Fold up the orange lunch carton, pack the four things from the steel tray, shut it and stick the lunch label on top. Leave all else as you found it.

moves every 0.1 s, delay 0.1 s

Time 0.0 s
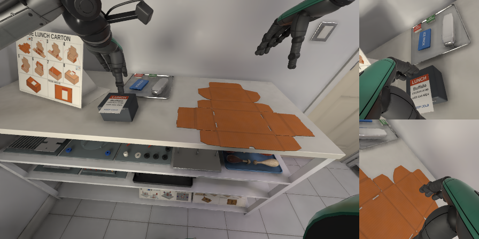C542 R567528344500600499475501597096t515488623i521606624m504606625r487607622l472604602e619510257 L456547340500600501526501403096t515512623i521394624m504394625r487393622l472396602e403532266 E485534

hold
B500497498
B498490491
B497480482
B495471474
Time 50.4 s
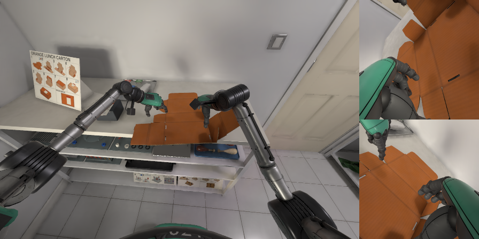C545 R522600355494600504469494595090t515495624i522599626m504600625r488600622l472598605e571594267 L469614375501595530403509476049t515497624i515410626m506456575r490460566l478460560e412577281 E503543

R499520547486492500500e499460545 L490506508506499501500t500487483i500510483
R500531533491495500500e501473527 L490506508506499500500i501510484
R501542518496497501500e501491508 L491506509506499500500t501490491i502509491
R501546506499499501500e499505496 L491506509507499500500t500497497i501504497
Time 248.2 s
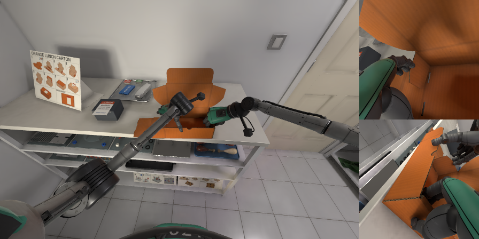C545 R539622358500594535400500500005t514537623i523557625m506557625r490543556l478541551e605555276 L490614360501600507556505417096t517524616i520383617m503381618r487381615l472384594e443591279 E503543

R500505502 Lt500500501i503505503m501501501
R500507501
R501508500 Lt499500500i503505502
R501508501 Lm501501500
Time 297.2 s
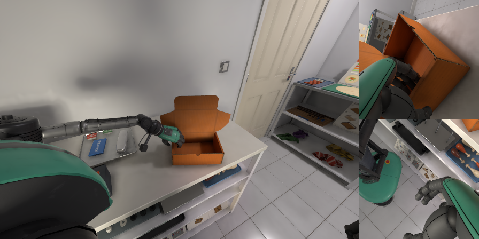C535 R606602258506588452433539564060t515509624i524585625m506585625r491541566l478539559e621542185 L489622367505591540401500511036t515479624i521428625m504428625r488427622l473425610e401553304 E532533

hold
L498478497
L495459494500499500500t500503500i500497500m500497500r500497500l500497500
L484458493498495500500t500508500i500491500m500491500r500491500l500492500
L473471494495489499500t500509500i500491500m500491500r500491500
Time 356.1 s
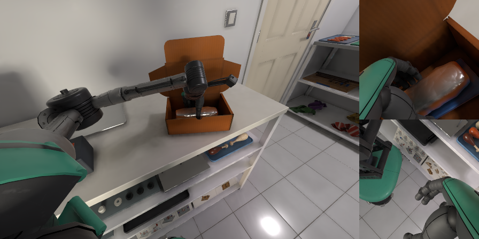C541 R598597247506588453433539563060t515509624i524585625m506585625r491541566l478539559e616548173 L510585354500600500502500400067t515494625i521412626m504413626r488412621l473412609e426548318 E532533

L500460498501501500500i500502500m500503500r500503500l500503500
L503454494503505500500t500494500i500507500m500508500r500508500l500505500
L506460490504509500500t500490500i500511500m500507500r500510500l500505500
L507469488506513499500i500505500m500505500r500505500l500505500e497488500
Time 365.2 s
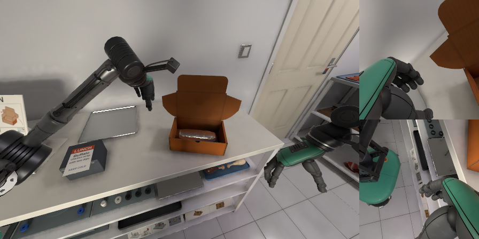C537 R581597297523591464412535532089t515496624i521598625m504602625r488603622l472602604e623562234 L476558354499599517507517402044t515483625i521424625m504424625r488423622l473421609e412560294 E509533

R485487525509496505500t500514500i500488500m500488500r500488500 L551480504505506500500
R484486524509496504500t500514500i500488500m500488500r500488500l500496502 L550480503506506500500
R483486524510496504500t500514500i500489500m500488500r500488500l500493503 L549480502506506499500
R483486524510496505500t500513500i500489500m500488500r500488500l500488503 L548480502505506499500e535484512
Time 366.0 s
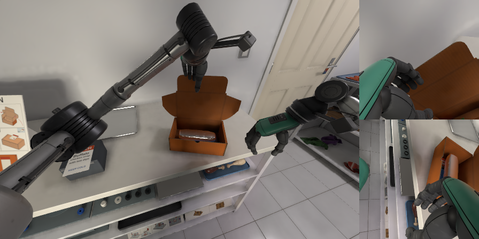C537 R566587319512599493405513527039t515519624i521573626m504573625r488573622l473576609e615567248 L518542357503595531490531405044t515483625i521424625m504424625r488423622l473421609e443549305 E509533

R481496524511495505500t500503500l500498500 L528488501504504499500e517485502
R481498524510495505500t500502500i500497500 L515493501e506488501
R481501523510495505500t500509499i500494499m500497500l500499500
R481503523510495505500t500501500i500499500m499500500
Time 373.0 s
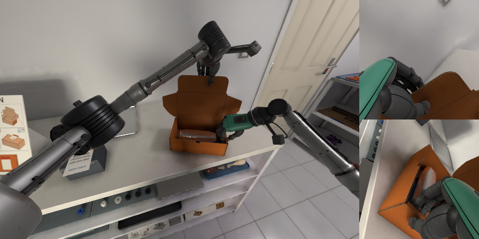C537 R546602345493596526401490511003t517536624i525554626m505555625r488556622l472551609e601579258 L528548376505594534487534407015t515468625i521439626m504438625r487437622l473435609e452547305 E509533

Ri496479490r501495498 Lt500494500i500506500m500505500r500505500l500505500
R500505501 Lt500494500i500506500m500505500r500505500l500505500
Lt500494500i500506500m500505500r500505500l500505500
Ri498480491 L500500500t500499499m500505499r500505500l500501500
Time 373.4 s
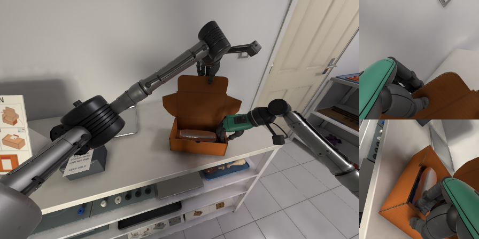C537 R546602345493596526401490511004t515536624i521554626m505555625r488556622l472551609e601579258 L528548376505594534487534407002t515462625i521446626m504445626r487444622l473442609e452547306 E509533

L499501494504500499500t500493498i500504498m500501499r500507500l500501500
L498503488508500499500t501487495i499506497m500500499l500501500
Ri496479489 L497505484511500499500t502481494i499507497m500501499r501502499e481512499
L497508483513500498500i499507497m500502499r501505498e479514498
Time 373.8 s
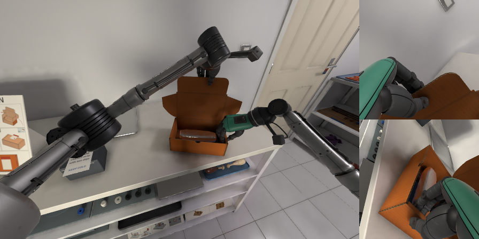C537 R546602345493596526401490511003t516536624i523554626m505555625r488556622l472551609e601579258 L528548371506590544487544411000t515461625i521447626m504446625r487447623l472442610e447551305 E509533

L497511483515500497500t501484494l500502499e480517497
L497515484517499497500r501505498e481519495
L497520487517499498500i499509497r501506497
L498524490517500498500t501486495
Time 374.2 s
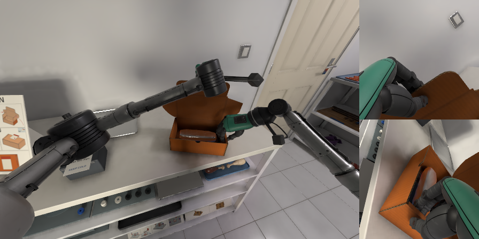C537 R546602345493596526401490511003t516536623i522554626m505555625r488556622l472551609e601579258 L527550365509575565489566425000t515459624i521446626m504445625r487446623l472442609e439557304 E509533

L498528493517500497500t501486495r501505498l500502500
Rt506531485i497479490m500490495 L498531496517499497500
L499532500517499497500
L499529502517499497500e495516493
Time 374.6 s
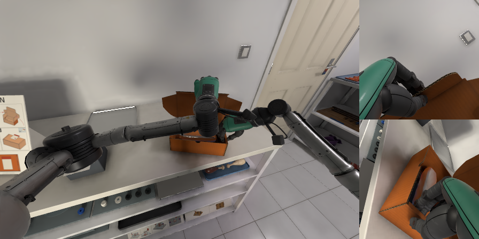C537 R546602345493596526401490511003t515536623i522554626m505555625r488556622l472551609e601579258 L526557361511558581492582443000t515459624i521445626m504445625r487446623l472444609e435564302 E509533

Ri498480491 L499527503517499497500e498514494
L500527505517500497500i500510496r501504498l500501500e501514494
L500528509517500497500e505514495
Ri497479489 L501529511517500497500e509513495
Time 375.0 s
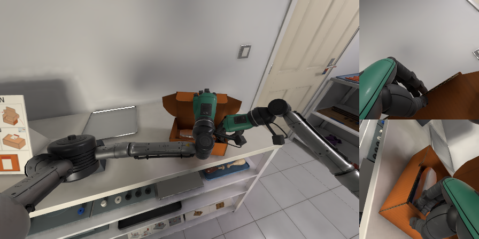C537 R547602345493596526401490511004t516536624i523554626m504555625r488556622l472551609e601579258 L526565362513528595496596472002t516460625i522443627m504442626r487444623l472444609e434571299 E509533

L501529513516500497500e513512496
L501526514514500498500t501484494m500508497r500505498l500501500
Ri500481492 L501520511509500499500
L500514506504500499500t501488496i499511497m500507498r501505498
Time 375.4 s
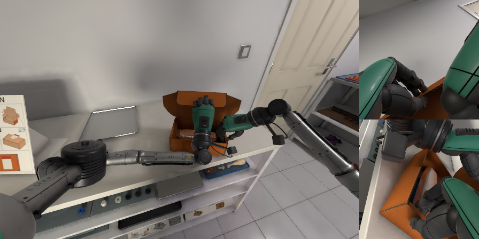C537 R546602345493596526401490511003t515536623i518555625m504555625r488556622l472551609e601579258 L527570366514503599499600497006t515461625i522441627m504439627r486442624l472445609e440574298 E509533

Ri502483493 L499505500t500496499i499504499m500503499r501502499
L498497494t500501500i500500499m500500499r501500500l500499500
L498488491493500501500t500502500i500499500m500499500r500499500l500497500
Rt505530486i497479490 L498481488490500501500t500503500i500499500m500497500r500498500l500496500
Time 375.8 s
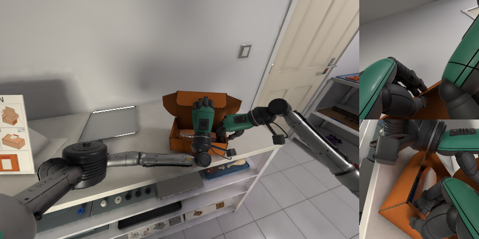C537 R546602345493596526401490511003t517536624i523554626m505555625r488556622l472551609e601579258 L526569363514503599500600497007t516461625i522440627m504439626r487441624l472445609e439574297 E509533

L497479478488500502500t500503500i500498500m500497500r500497500l500496500e485493501
L496481472488500502500t500506500i500495499m500495500r500494499l500493500e486494501
L497489480492500501500t500510499i500489498m500491499r501492498l500490500
Ri499480491 Lt500515500i499489498m500488499r500487498l500486500
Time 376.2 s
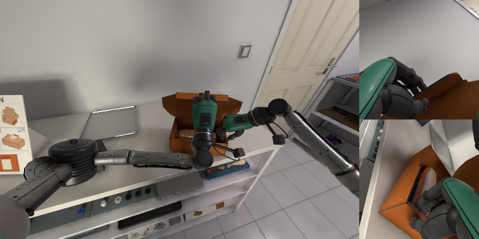C537 R546602345493596526401490511004t516536624i521554626m505555625r488556622l472551609e601579258 L525561353514519597497598481016t515466625i522436627m504434627r487436623l473438609e433572297 E509533

L500500501499500500500t500517500i499487499m500487499r500486499l500486500
Lt500513500m500490500l500487500
Ri501482492 Lm500495500
Lm500499500
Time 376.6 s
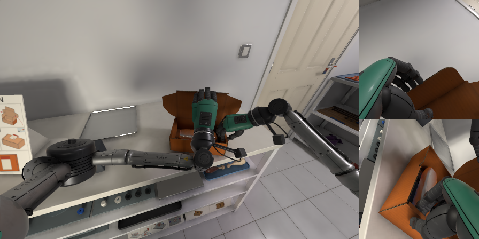C537 R546602344493596526401490510004t516536623i518555626m504555625r488556622l472551609e601579258 L525561353514521597497598479049t515484624i521421626m504420626r487421622l473420610e432572297 E509533

Lm500501500
L501501502l500499500
L501501503
hold
hold
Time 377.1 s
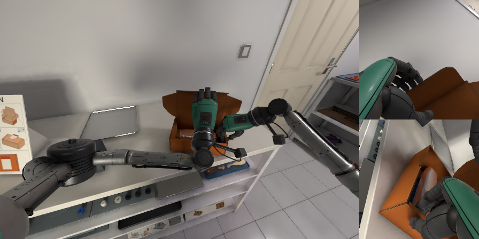C537 R546602344493596526401490510004t516536623i518555626m504555625r488556622l472551609e601579258 L525561353514521597497598479050t515485624i521421626m504420626r487421622l473418610e432572297 E509533

hold
R500504501t503516495i501491497m500494498r500498499 L487500483499499499500
R500503501t501500500i500499500m500499500r500499500 L475499468497498497500
R499502501t500499500i500501500m500501500r500501500l500501500 L472498470493496493500e482506492
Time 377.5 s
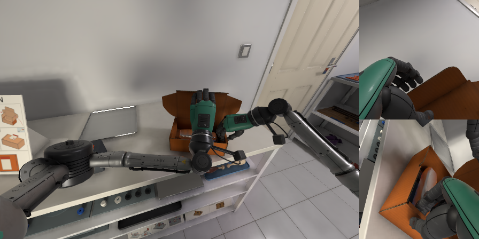C537 R546602344493596526401490510005t516535624i519555626m504556625r488556622l472551609e601579258 L520561346513523597499597477050t515485624i521421626m504420626r487421622l473418610e428573295 E509533

R500501501t500499500i499501500m500502500r500502500l500502500 L476498481489495490500
R500500501t500499499i499502499m500503499r500503500l500503500 L481499489487494488500
R501496499500501500500t500498500i499503500m500503500r500503500l500504500 L484499493487493487500
R506481491498503501500t500492500i500513500m500508500r500508500l500509500 L486499495487493487500
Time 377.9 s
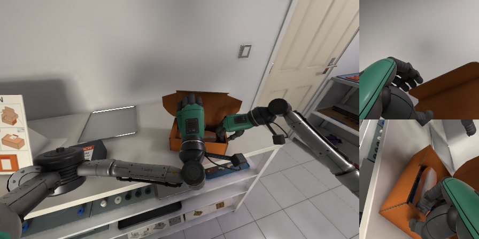C537 R546601344493596525401490511010t515533624i517558626m504559625r488559622l472554609e601579257 L511561340511537592518591462050t515485624i521421626m504421626r487421622l473418610e426577292 E509533

R513467484495505503500t500487501i502515500m500513501r500512500l500517500 L487499496486493488500e508513493
R519467486492508505500t500491500i502512499m500509500r500509500 L488499497487493488500e511521488
R522475493489510507500i503505499m500506500r500506500 L489499498487493488500e514527483
R523484498487511508500i502500500l501506500 L489500500487493488500e517529481
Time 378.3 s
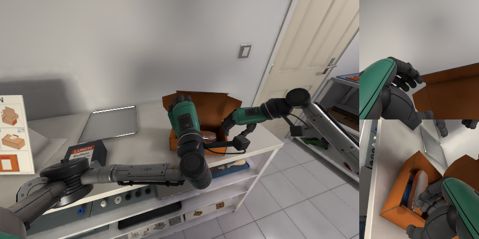C537 R554589339489598516404485523034t515522624i520572625m504570625r488570622l472570609e606575255 L506562338511553584538576448050t515485624i521421626m504421626r487421622l473418610e430585288 E509533

R523487502487512507500 L488499500487494487500e521527480
R523490503487512507500 L488499500487494487500e524526479
R523490502488512507500 L488499500487493488500e527522479
R522490502488512507500 L488499500488493488500e524513485
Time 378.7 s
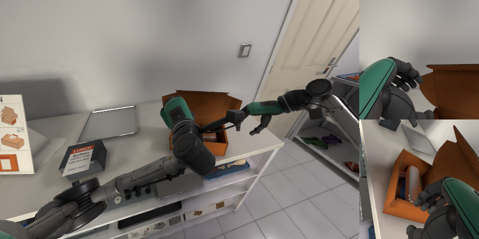C537 R562585339481598502410482541034t515522624i521571626m504571625r488571622l473574609e608572255 L501562338515565575554558439050t515485624i521421626m504421626r487421622l473418610e437594281 E509533

R521490503489512507500 L488499500488494488500
R518492505489513508500 L486500501487494488500
R515493506490513508500t500497501i500503500m500503500r500504500l500503500 L485501502487495487500
R512493508491514508500t500492501i500508500m500508500r500509500l500508500 L484501502487496487500
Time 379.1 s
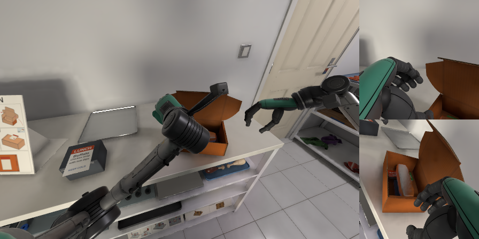C537 R570581340469595490422481560034t515522624i521571626m504571625r488571622l473574609e609570256 L496563338521574563568535436050t515485624i521421626m504421626r487421622l473418610e445598277 E509533

R509493508492514509500 L482501503488497486500e515505492
R507495509493514509500 L479501506489500485500e512507489
R506496510494515509500 L476503508491503485500
R504495510494515509500 L473504511495507487500e491508487
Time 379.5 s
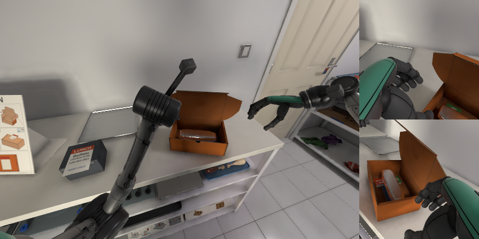C537 R573578344455588487439480577049t515515625i521579626m504579625r488580622l473582609e609570256 L488563339538578550574508433050t515485624i521421626m504421626r487421622l473418610e451600273 E509533

R502496510494515509500 L471506514500511488500e473509487
R501497511495515509500e503502494 L471506515504514489500e458508486
R500497512495515509500 L472506515506515491500e453506483
R500496512496515509500 L474505516507515491500e457503481
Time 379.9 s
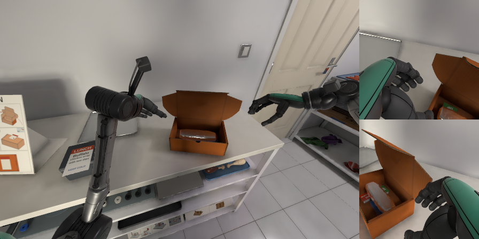C537 R574576350439579493463480591050t515514625i521579626m504579625r488580622l473582609e610571253 L476566345560568541559497419050t515485624i521421626m504421626r487421622l473418610e437604265 E509533

R499497511496516509500 L475505518507515491500e471503481
R499497511495516509500 L478505521506516491500e484502487
R500496512495515509500 L481506527506516492500
R500498512496515509500 L489506537504516493500
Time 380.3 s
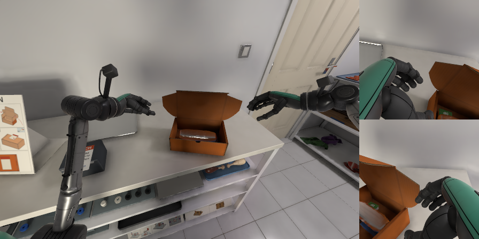C537 R573574355429570502488484598050t515514625i521579626m504579625r488580622l473582609e610573251 L467568354577557530537498407050t515485624i521421626m504421626r487421622l473418610e428604261 E509533

R499498512496516509500 L498505546502515494500
R499497512495516509500 L506504551501514496500
R499497511495515509500 L510504550501512498500
R499497511496515509500 L510503541500509499500
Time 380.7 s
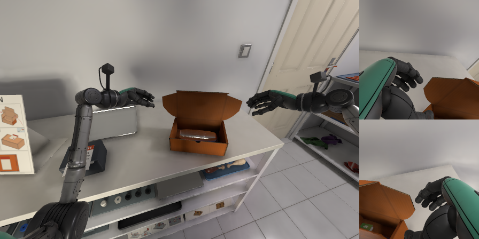C537 R572572361422561515512491599050t515514625i521579626m504579625r488580622l473582609e611574249 L469569373585551513516498401050t515485624i521421626m504421626r487421622l473418610e428596275 E509533

R499497511496515509500 L507502529500506500500
R498496510496516509500 L505501515
R498496509496515509500
R498498506497509506500
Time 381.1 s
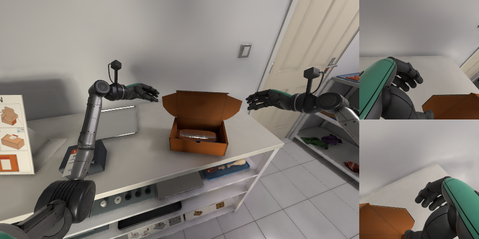C537 R571571366420552530535500594050t515514625i521579626m504579625r488580622l473582609e610575248 L470570381586550508510498401050t515485624i521421626m504421626r487421622l473418610e429592281 E509533

R499499502 L500500500500500500500
hold
hold
hold
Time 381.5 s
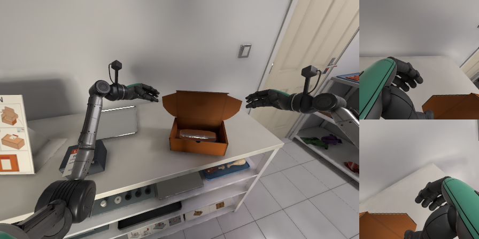C537 R571571367419550531537502593050t515514625i521579626m504579625r488580622l473582609e610575249 L470570381586550508510498401050t515485624i521421626m504421626r487421622l473418610e429592281 E509533

hold
L500499499
L500499498
hold
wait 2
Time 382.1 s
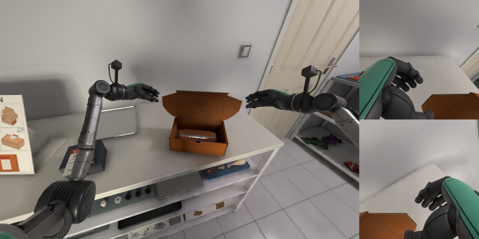C537 R571571367419550531537502593050t515514625i521579626m504579625r488580622l473582609e610575249 L470570381586550508510498401050t515485624i521421626m504421626r487421622l473418610e429592281 E509533

R489503503t500505500i500495500m500495500r500495500l500496500 L512504499t500495500i500505500m500505500r500505500l500504500
R479507507t500507499i500498500m500499500l500495500 L524507499i500502500m500502500l500505500
R474509508t500504500i500498500m500499500r500498500l500499500 L529509499t500498500i500502500m500502500r500502500l500500499
R476509507501500500500t500503500i500498500m500499500r500498500l500498500 L527508499501499500500t500498500i500502500m500502500r500501500l500502500
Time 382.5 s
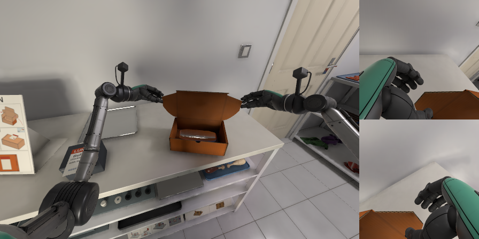C537 R564573369419550531537502593042t515520624i521576626m504577625r488576622l473578609e607577251 L478572381586550508510498401043t515482624i521423626m504423626r487425622l473422609e433593280 E509533

R484505504t500508499i500494499m500497500 L517505499t500492499i500506499m500504499
Rt500501500i500499500m500499500 Lt500498500i500502500m500501500
Rt499498500m500499500 Lt500501500m500501500
Rt499500500i500498500m500497500r500497500l500498500 Lt499500500i500502500m500502500r500504500l500502500
